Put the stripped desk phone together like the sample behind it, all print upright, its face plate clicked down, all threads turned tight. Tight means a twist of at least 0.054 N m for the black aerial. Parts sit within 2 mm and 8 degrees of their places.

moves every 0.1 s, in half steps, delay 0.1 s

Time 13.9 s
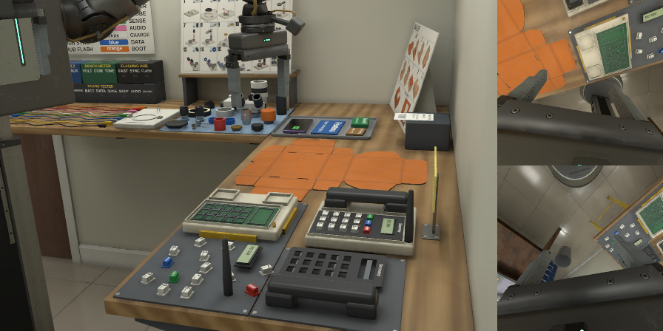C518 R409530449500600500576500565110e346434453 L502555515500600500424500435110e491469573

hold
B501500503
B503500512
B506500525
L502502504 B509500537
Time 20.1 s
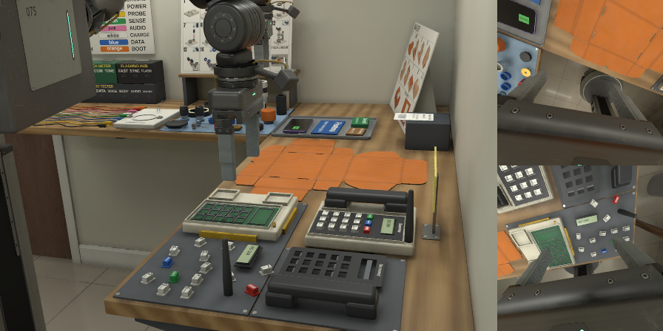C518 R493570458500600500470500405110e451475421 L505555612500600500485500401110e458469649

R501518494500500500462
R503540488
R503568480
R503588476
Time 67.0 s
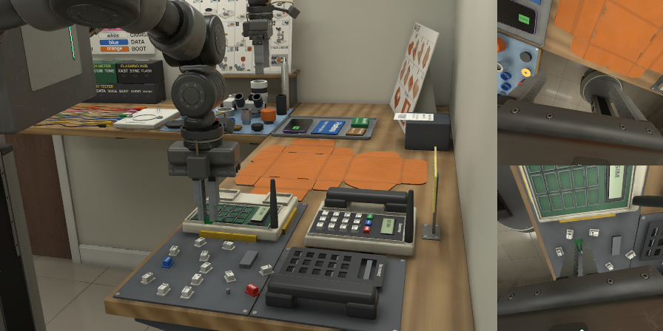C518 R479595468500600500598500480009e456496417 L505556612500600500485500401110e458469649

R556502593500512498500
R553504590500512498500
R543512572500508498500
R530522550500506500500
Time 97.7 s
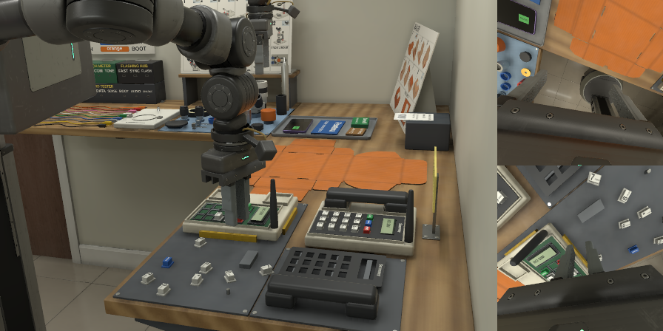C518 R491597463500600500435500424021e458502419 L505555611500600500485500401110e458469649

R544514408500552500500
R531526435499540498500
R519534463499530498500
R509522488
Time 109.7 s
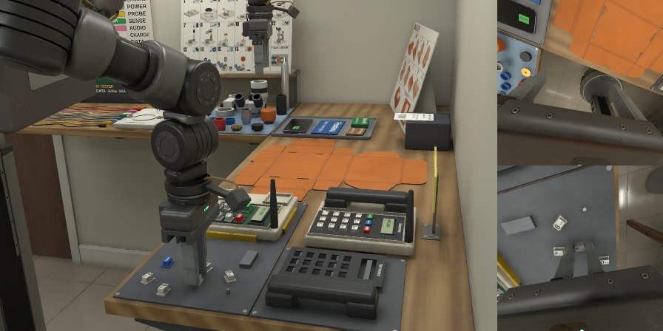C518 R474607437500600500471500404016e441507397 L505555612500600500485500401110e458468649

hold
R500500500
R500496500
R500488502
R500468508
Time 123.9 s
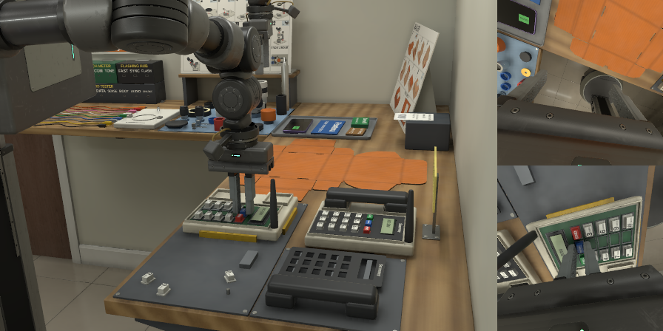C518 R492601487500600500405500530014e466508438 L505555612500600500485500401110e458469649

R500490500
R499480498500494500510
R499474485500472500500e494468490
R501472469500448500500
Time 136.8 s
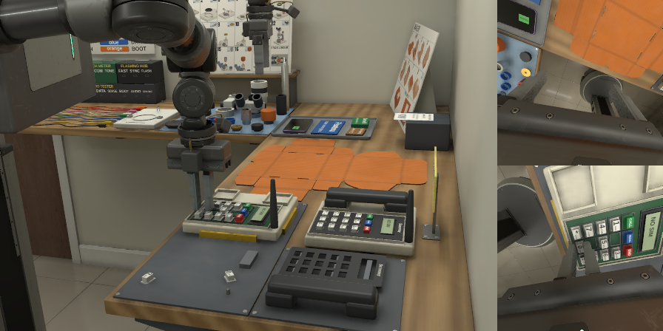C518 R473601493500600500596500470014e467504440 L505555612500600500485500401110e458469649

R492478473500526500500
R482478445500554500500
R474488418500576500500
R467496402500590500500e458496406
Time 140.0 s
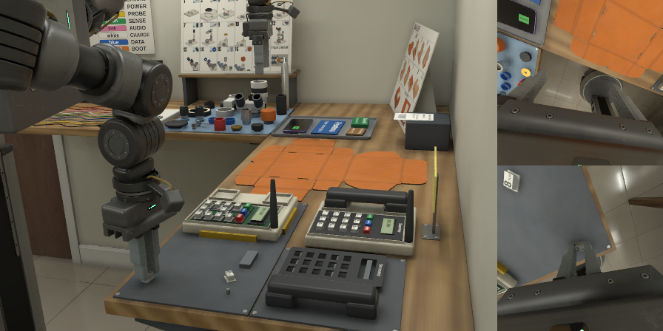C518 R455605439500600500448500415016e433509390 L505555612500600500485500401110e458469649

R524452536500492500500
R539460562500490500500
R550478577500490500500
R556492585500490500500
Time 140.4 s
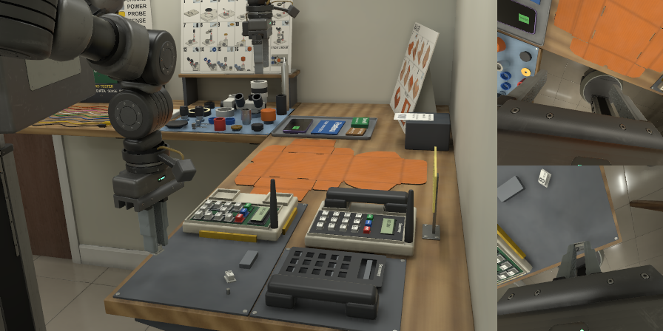C518 R460596447500600500453500412016e440502396 L505555611500600500485500401110e458469649

R554500584500488500500
R552500584500488500500e561492584
R554498584500490500500e554492584
R554498584500490500500
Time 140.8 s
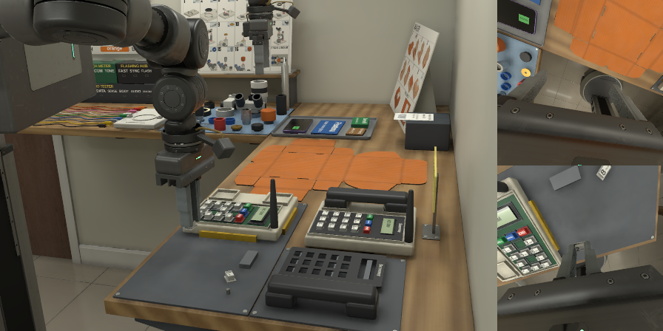C518 R472595465500600500460500408016e454501413 L505555612500600500485500401110e458469649

R555502582500488500500
R551504580500488498500
R541510563500492498500
R527518541500494498500
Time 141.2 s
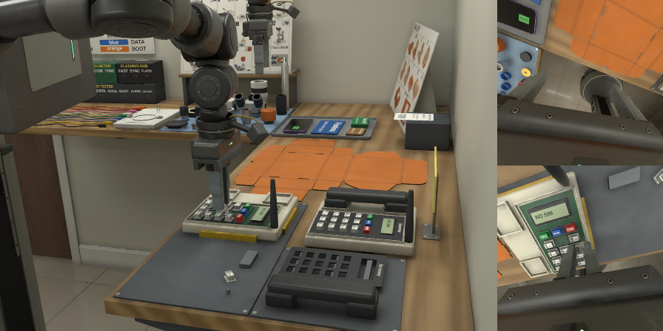C518 R484595483500600499468499405016e464501432 L505555612500600500485500401110e458469649

R513518522
R505516505
R500512498
R499508498
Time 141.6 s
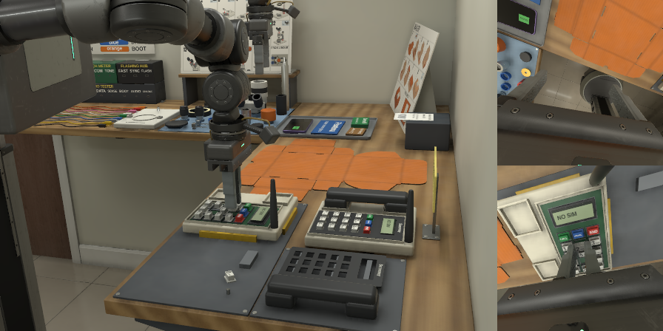C518 R487599489500600500471500404016e466504438 L505555612500600500485500401110e458469649

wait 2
R500500500
hold
R500500500500500500505
hold
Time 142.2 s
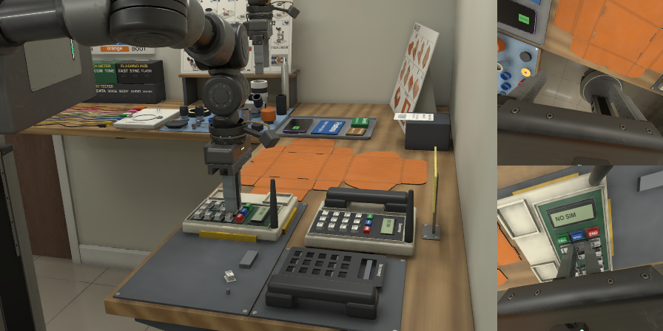C518 R487600489500600500471500404016e466505438 L505555612500600500485500401110e458469649

hold
hold
R500498500
R500490500
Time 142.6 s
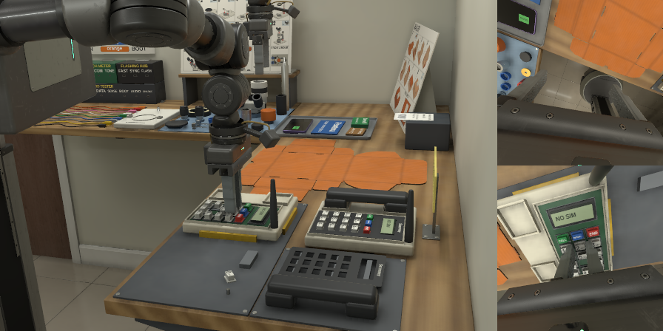C518 R487600489500600500471500404021e466505438 L505555612500600500485500401110e458469649

R499482496500498500504
R498482473500490500500
R500488447502482500500
R500494422502474500500e475480441
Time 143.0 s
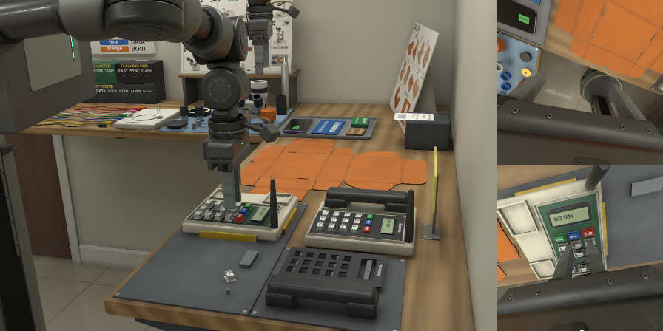C518 R487597485500600500475500403025e465503436 L505556612500600500485500401110e458469649

R499498405500470500500e467482429
R499498399500466500500e463488428
R500500402500466500500
R500500402500466500500
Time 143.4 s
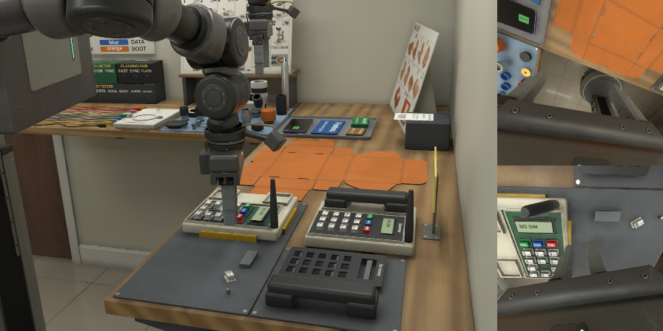C518 R487596465500600500498500400025e459500421 L505555611500600500485500401110e458469649

R498502401500468500500
R499508405500468500500
R499518414498470500500
R499528442498476500500
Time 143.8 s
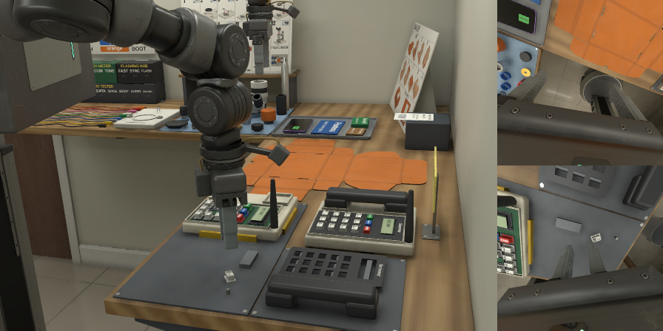C518 R487598444500600501522501403025e450499407 L505555612500600500485500401110e458469649

R499530471500484500500
R500520490500490500500
hold
hold
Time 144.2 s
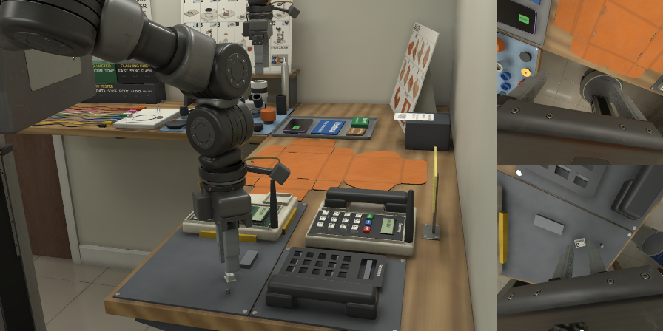C518 R487603438500600500533500406025e447502403 L505555612500600500485500401110e458469649

hold
hold
R500512500
R500524500
R500520500
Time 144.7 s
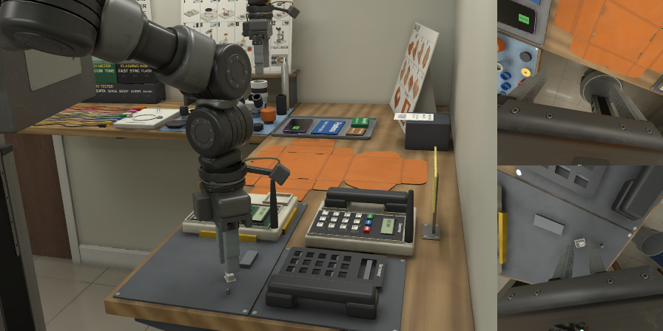C518 R487604438500600500533500406025e447503404 L505555612500600500485500401110e458469649

R500508500
hold
hold
R500500500500500500489
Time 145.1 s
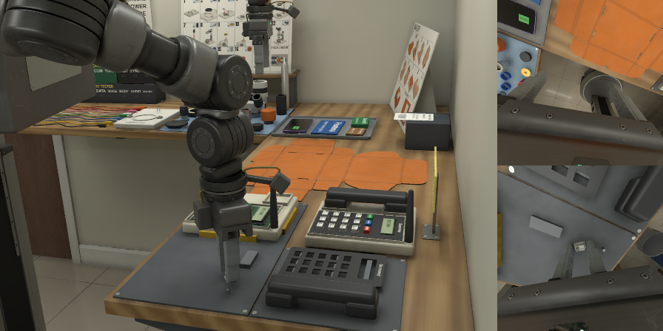C518 R487606438500600500533500406025e448505404 L505555612500600500485500401110e458469649

hold
hold
hold
hold
R500494500
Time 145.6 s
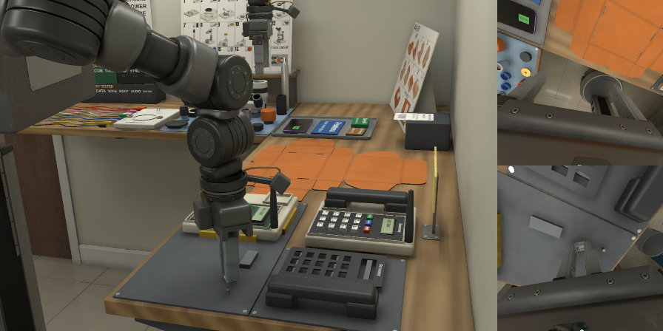C518 R487607438500600500533500406016e448505404 L505555612500600500485500401110e458469649

R500486502500502500500e501484504
R498466508500508500500
R497450522500516500500
R490450553500524500500
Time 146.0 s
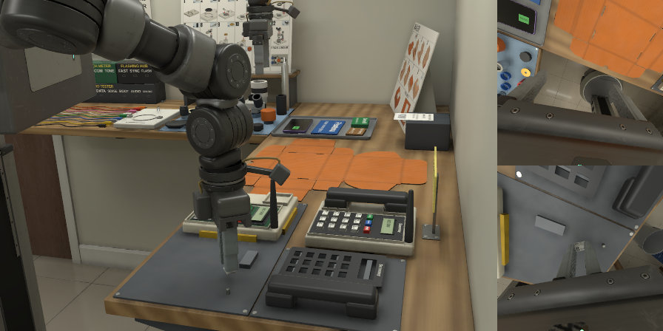C518 R487602440500600500529500404016e448502404 L505555611500600500485500401110e458469649

R485464585500530500500
R483480601500534502500
R482494607500534502500
R481500610500532500500e545504570
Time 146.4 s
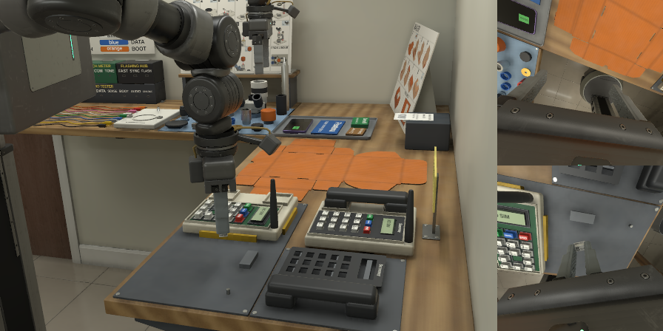C518 R484595457500600500507500400016e452498411 L505555612500600500485500401110e458469649

R481502610500532500500e544506574
R480500606500532500500e541506579
R480504602500532500500e537510580
R485512583502526500500e527512568
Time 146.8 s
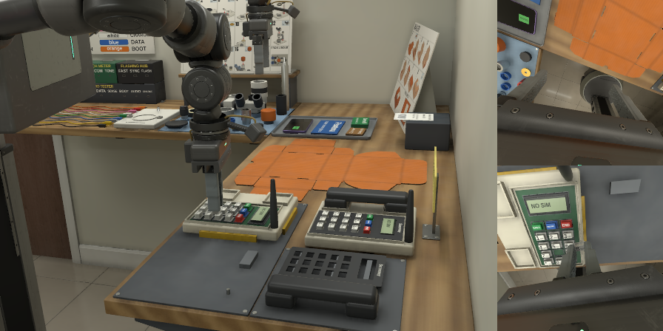C518 R480595481500600499483499401016e462499427 L505555612500600500485500401110e458469649

R490518559502520500500e519518550
R495518530500512500500
R498516508
R499512498
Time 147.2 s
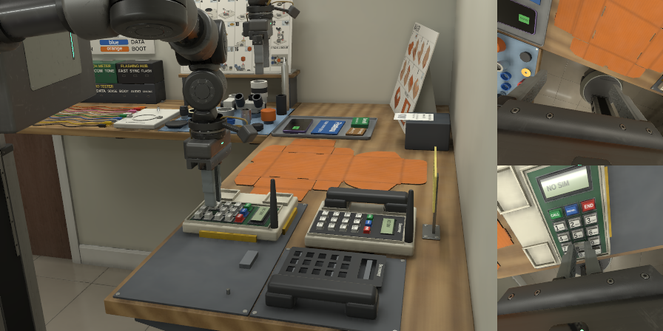C518 R478599492500600499470499405016e466503438 L505555612500600500485500401110e458469649

R499508498
R500504500
hold
hold
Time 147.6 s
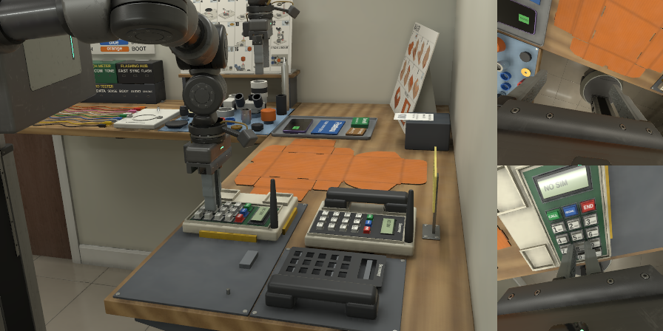C518 R478600491500600500470500404016e466504438 L505555612500600500485500401110e458469649

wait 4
R498500500500500500505
hold
hold
hold
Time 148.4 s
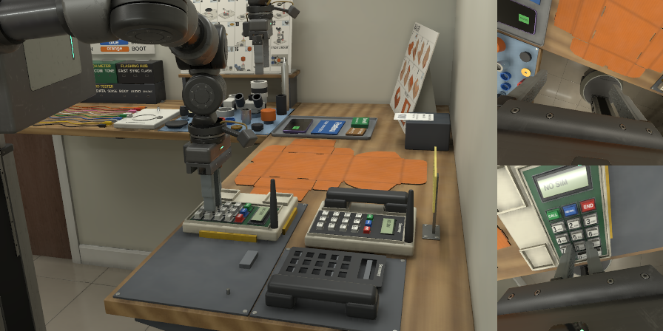C518 R478600491500600500470500404021e466504438 L505555612500600500485500401110e458469649

R500494500
R500484500
R503480486500500500540
R506482456500500500540
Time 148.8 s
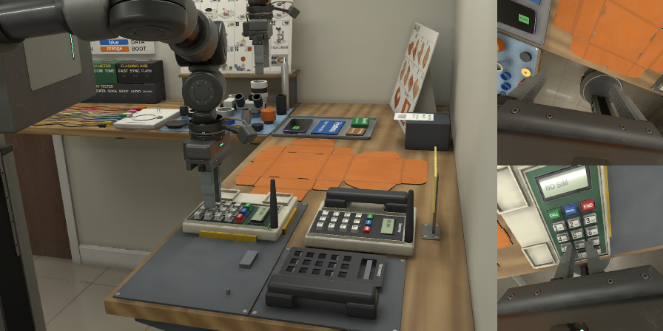C518 R478598491500600500471500404028e466503438 L505555612500600500485500401110e458469649

R511488427500500500540
R514494405500500500540
R518498395500500500540
R525500393500500500530
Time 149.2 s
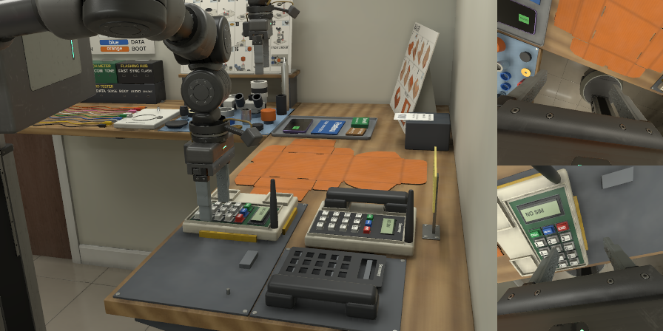C518 R480596475500600500470500404085e461501426 L505555612500600500485500401110e458469649

R541500403
R561500415500500500500e480492471
R579500434
R594498450
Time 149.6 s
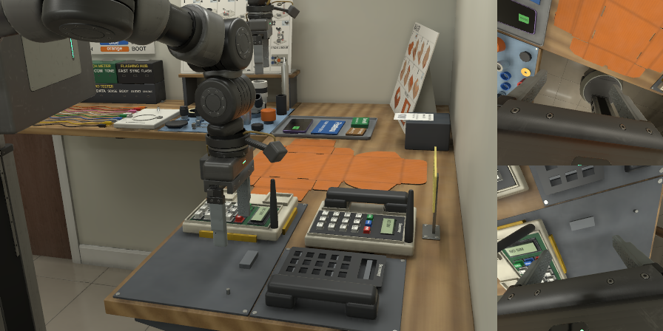C518 R491596455500600500471500404108e455500414 L505555611500600500485500401110e458469649

R601500464
R604500467
R603504471
R599512472
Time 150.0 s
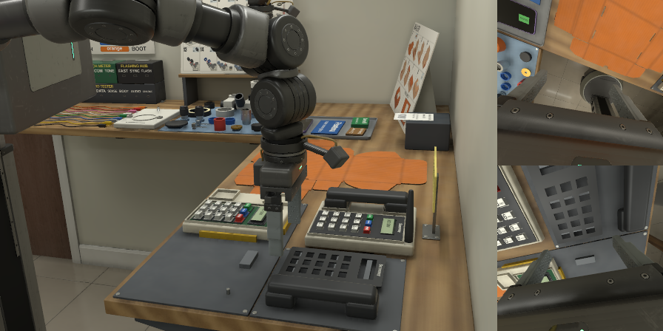C518 R512596446499600500471500404108e459502422 L505555612500600500485500401110e458469649

R581522478
R552530487
R528528496
R508516500
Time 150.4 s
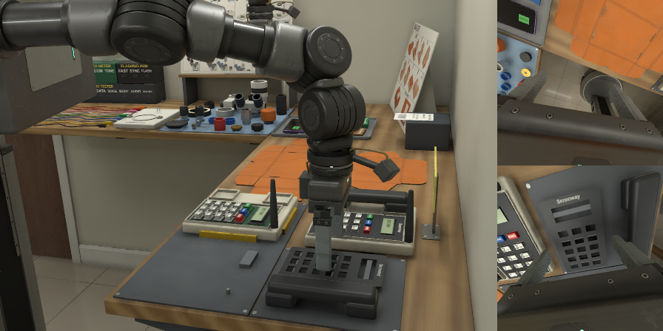C518 R527601442499600500471500404108e467510439 L505556612500600500485500401110e458469649

hold
hold
hold
hold
R500518500
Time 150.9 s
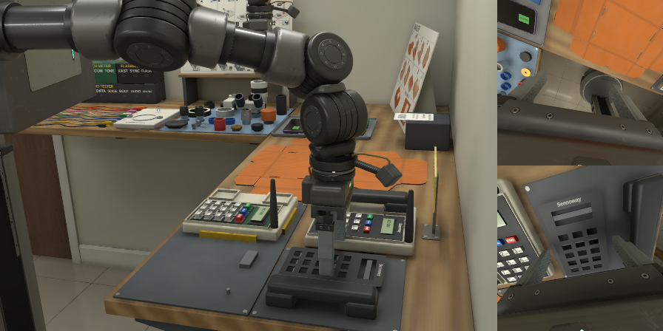C518 R527602442500600500471500404108e468512441 L505555612500600500485500401110e458469649

R500532500
R500526500
R500510500
hold
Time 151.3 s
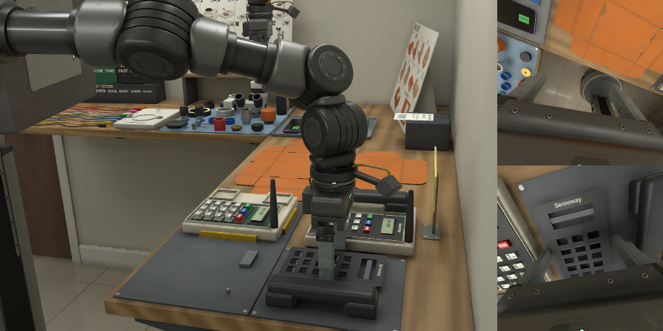C518 R527606442500600500470500404108e468516442 L505555612500600500485500401110e458469649

hold
hold
R502500500500500500484
hold
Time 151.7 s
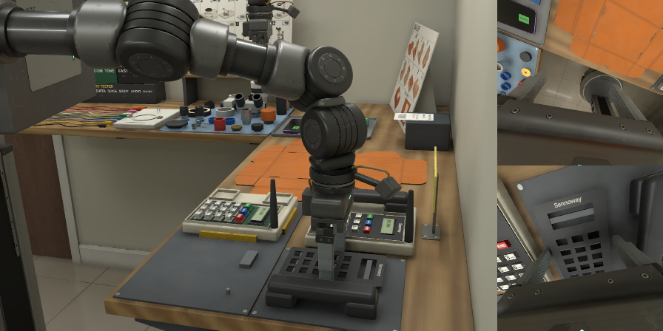C518 R527607442500600500471500404108e468516442 L505555612500600500485500401110e458469649

R500500500
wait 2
R500500500500500500492
R500496500
R498488500
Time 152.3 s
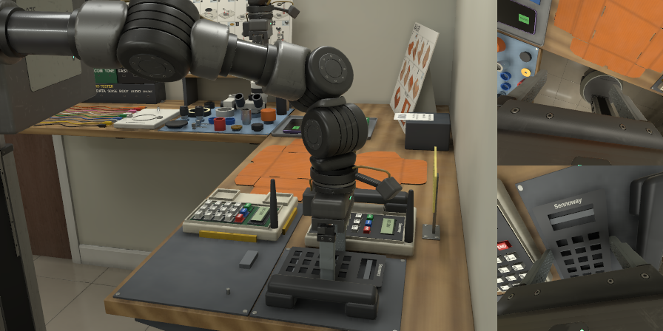C518 R528607442500600500470500404098e468516442 L505555612500600500485500401110e458469649

R493472503
R482454506
R458454513
R427466522
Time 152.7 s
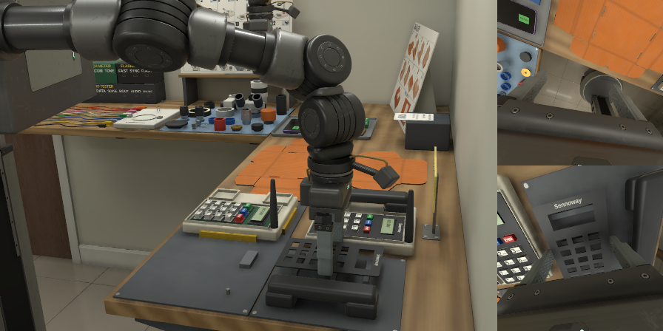C518 R526601443500600500471500404098e467511438 L505556612500600500485500401110e458469649

R409482530
R402490533
R402498535
R400500534
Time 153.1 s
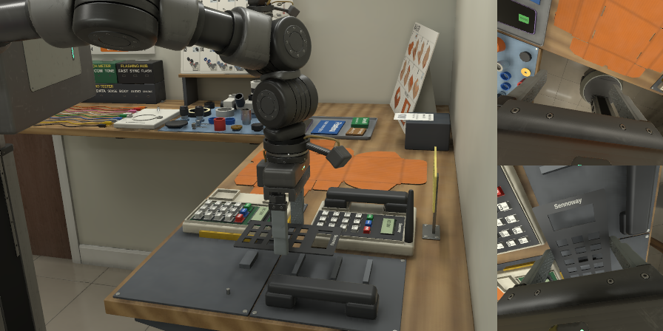C518 R508596448501600499471500404098e459504421 L505555611500600500485500401110e458469649

R400502534e475494459
R399502536e482494473
R411502547
R427502565
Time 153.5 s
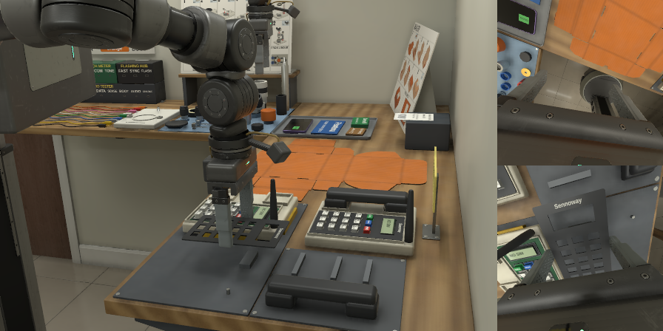C518 R488596456501600500471500404098e454502412 L505555612500600500485500401110e458469649

R458502583
R495502593e543498573
R523502598e546482593
R538500593e541482598
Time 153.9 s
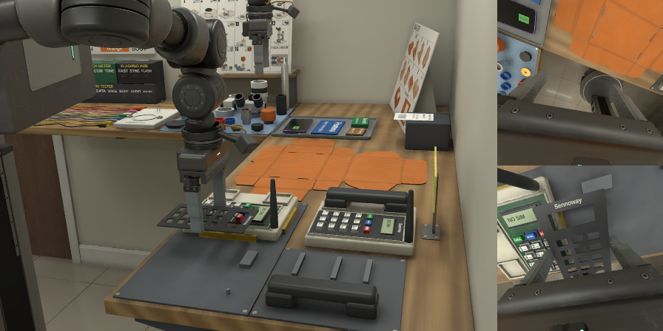C518 R478597472500600500471500404098e459503421 L505555611500600500485500401110e458469649

R538502575
R536510541
R527514516
R512514503
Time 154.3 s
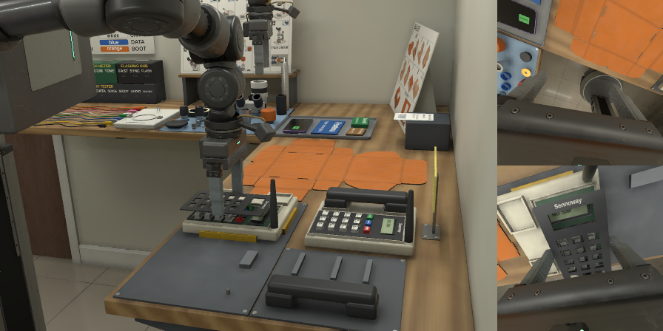C518 R486597488500600500471499404098e466502437 L505556612500600500485500401110e458469649

R502508500
hold
hold
hold
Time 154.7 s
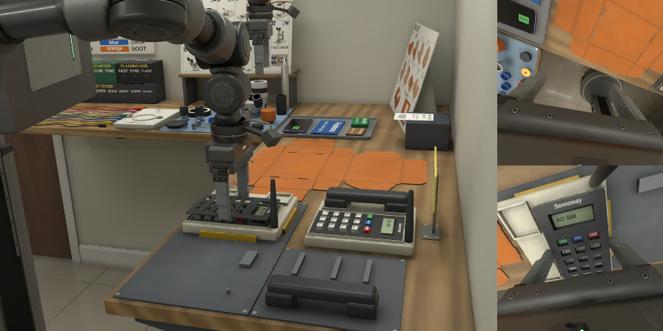C518 R488599488500600500470500404098e466503438 L505555611500600500485500401110e458469649

hold
R500502498
R500504498
R500508500
R500508500
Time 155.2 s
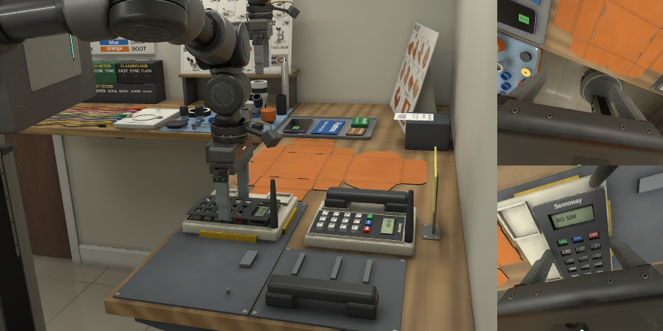C518 R488600488500600500471500404098e466503438 L505555612500600500485500401110e458469649

R500508500
R500508500
R500506500
hold
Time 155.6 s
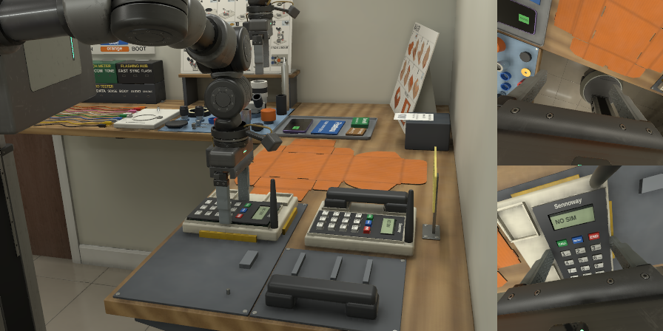C518 R488602488500600500471500404098e467505439 L505555612500600500485500401110e458469649

hold
R500500500500500500510
R500500500500500500505
hold
hold
